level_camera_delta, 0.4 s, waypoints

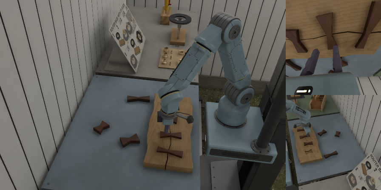R 123 892 846, 0 100 0, -1 0 -100, 39. Camera 970, 2 64 77, 100 -3 0

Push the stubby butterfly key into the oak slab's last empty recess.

R362498530500445500500
